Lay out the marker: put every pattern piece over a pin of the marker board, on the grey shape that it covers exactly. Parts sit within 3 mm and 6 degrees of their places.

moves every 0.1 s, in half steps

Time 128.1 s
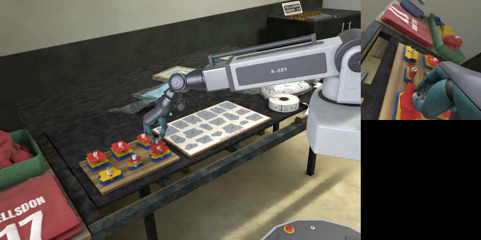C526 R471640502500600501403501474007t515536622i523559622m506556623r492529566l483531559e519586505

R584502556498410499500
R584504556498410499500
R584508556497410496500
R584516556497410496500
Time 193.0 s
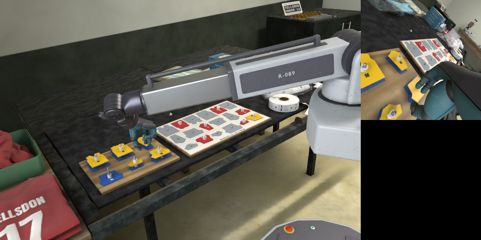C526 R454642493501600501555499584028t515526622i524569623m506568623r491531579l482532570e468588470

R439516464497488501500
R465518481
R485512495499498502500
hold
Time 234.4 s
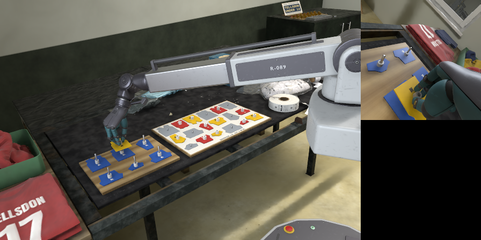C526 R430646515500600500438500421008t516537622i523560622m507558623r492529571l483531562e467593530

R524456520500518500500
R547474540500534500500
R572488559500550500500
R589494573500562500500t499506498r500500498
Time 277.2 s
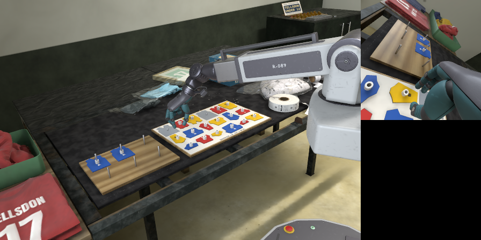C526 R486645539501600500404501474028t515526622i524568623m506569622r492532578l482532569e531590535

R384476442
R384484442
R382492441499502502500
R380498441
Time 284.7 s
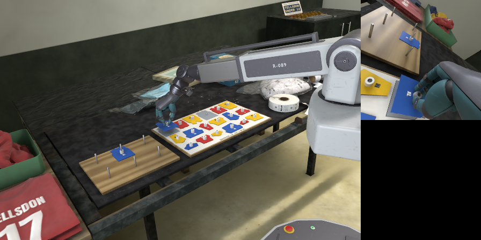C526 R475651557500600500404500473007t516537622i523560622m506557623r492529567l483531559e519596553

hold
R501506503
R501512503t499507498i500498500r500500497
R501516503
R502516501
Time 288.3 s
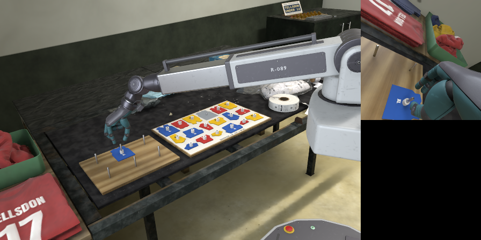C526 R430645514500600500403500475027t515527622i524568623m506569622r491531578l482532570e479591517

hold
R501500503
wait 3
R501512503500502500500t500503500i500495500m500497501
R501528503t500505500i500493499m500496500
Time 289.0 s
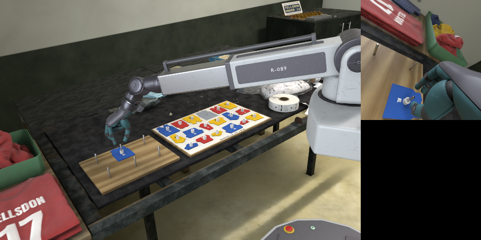C526 R430647515500600500403500475024t515528622i524566623m506567623r491531578l482532570e479592517

R502544501i500493499m500495500
R502552501500502500500t500504500i500495499m500494500
R502542501t500504500
R502528501t500504500m500495500
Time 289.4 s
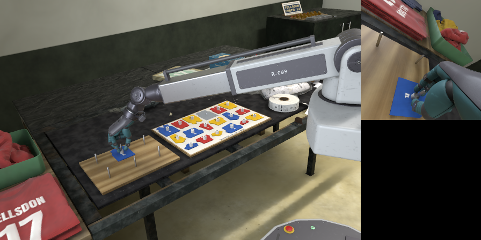C526 R430656515500600500403500476012t515533622i524560622m506561623r491531578l482532570e480600517

R501514503t500504500m500495500
Rt500504500i500504501m500495500
Rt499500500m500495500
Rt500503499i500502501m500498499r500500499
Rt500505498i500498500m500498498r500499496l501500498
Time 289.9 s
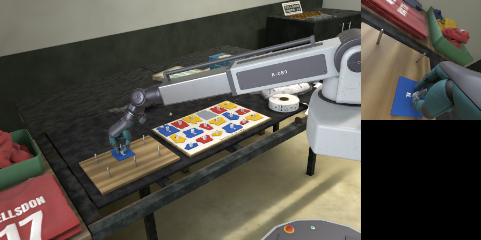C526 R430657515500600500403500476010t515535622i524563623m507557624r491531578l482532570e480602517

Rl501499497
R500500500t500505499i500497500m500496499r500499496l501499496
Rr500499496l501499497
Rr500499496
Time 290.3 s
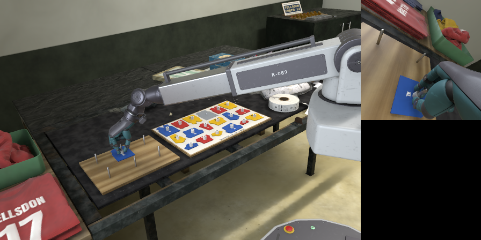C526 R430657515500600500403500476008t516537622i524561623m507557624r492530574l483531565e480602517

Rm499496498r500499496
R499494502t500506498l500500499
R499482502r500500497
R501468503r500500497l501500499
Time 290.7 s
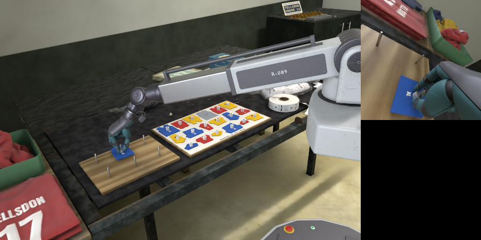C526 R430655515500600500403500476007t516537622i524561623m506557623r492530571l483531563e480600517

R501456503t500505498r500500497
R499448502
R500444500
R512450512
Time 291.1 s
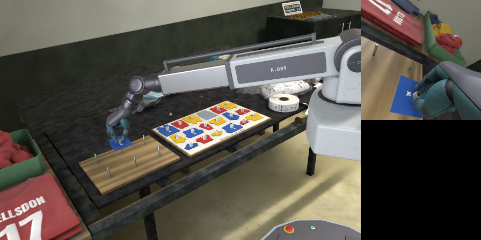C526 R430645515500600500403500476007t516537622i524561623m506557623r492529570l483531562e480591517

R536466531i499499500r500500497
R561480553t500506498m500496498
R584492571498498499500l500501500
R596498581
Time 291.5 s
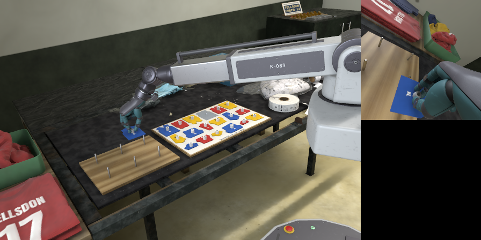C526 R443640525500600500403500476007t516537622i523561623m506557623r492529569l483531562e491587526

R599500585i500498500r500500497l501500500
R599502585t499507497m500495498l501500499
R599504585r500500497
R599506585501498498500r499500497l501500499
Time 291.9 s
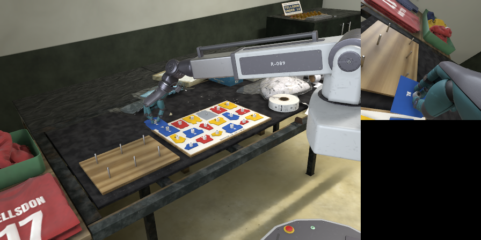C526 R464640543499600500403499475007t516537622i524561623m506557623r492529567l483531560e511587540

R599510585t500507498
R599512585
R597514584
R599516585501498498500
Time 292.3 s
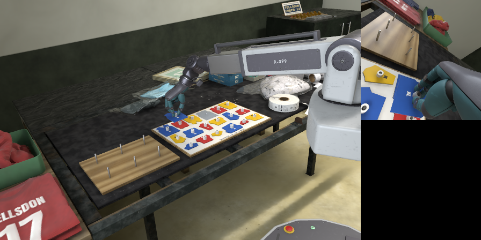C526 R488643563499600500403499474007t516537622i524561623m506557623r492529567l483531559e530588555

R599516585
R597516584
R597516584
R591518579
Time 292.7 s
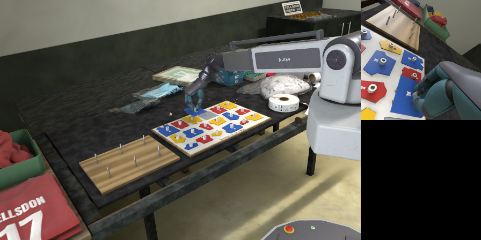C526 R510646581499600500404499474007t516537622i524561623m506557623r492529567l483531559e548591570

R579520567501498498500
R558520550
R535520532
R516514517
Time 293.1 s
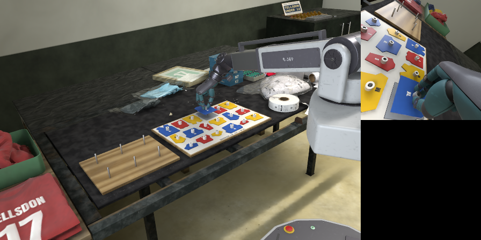C526 R521651590500600500404500473007t516537622i524561623m506557623r492529567l483531559e558595580

R504506506
R499502502
hold
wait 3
R498500499
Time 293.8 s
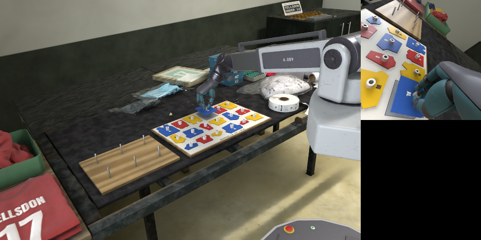C526 R521651591500600500404500473007t516537622i524561623m506557623r492529567l483531559e559595581

R496500498
hold
hold
hold
R502508501
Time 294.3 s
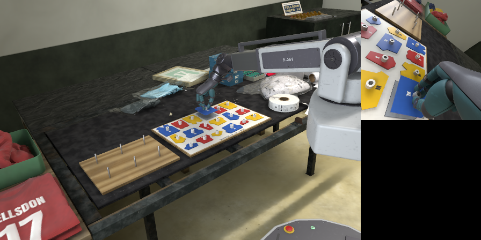C526 R521651590500600500404500473007t516537622i524561623m506557623r492529567l483531559e558595580

R503514499500498500500
R503516499
R500516500
R499518502
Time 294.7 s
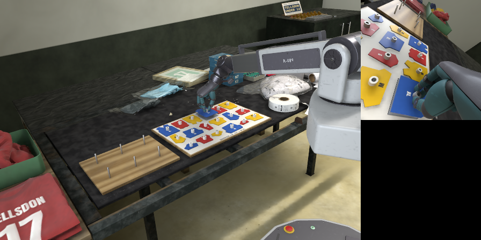C526 R521654590500600500404500472007t516537622i524561623m506557623r492529567l483531559e559598581

R499520502t499505498m500496498r500500498l501500500
R500518500t500502500i500499500m500499500r500500499l501500500
R498514499t500499500i500501500m500501500r500500501l500500501
R498508499r500500501l500500501
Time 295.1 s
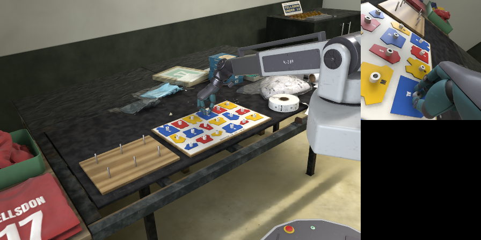C526 R521658590500600500404500472008t516536622i524561623m507558623r492529566l483531559e559601581

Rt500499500m500501500
Rt500499500i500502500m500502500r500500499
Rt500496500i500504500m500504500
Rt500491500i500507500m500510500r500500503l500500502
R500502500t500488500i500507500m500513500l500500505
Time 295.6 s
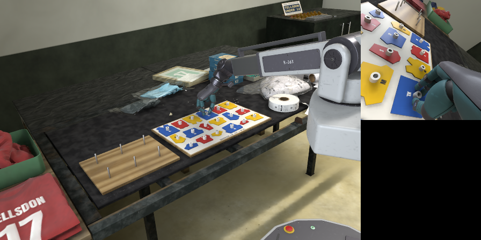C526 R521658590500600500404500472018t516533621i524567623m506563622r492529569l482531560e559601581

R500498500t500487501i500504500m500513500l500500506
R499482502t499490501i500500499r499501503l500502508
R501462503500502500500t500498500i500499499m499500500r499501503
R515438510500520500500t500503500m500496500r499501503l500502505
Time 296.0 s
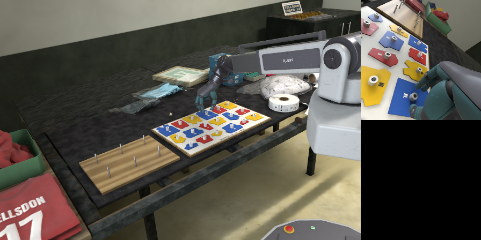C526 R522652591500600500403500474033t515523622i524568623m506572623r492530574l481532568e559598581

R533418518500540500500r500501503
R549414523500554500500t500503500r500501503
R551422527500558500500m500499500
R542442522500548500500l501500501
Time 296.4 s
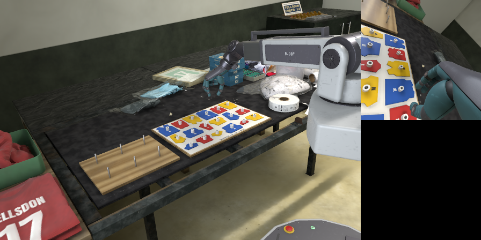C526 R532635596500600500401500513028t515526622i524568623m506569622r492531577l481532570e570583574

R526462515500532500500r500500501
R512482508500516500500
hold
hold
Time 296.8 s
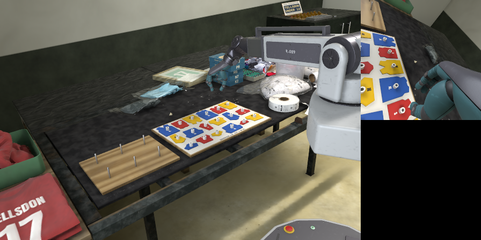C526 R535631597500600500403500524028t515526622i524568623m506569622r492531578l482532571e573578572

hold
hold
hold
hold
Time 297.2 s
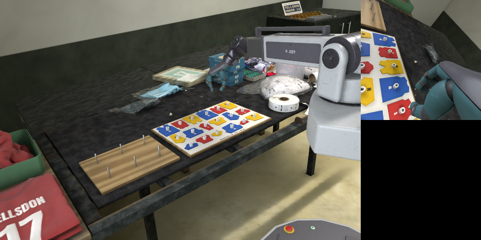C526 R535631597500600500403500523028t515526622i524568623m506569622r492531578l482532571e573578572

hold
hold
hold
hold
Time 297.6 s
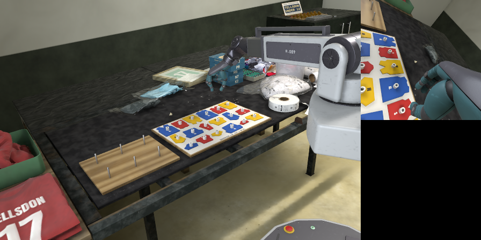C526 R535631597500600500403500523028t515526622i524568623m506569622r492531578l482532571e573579572

done
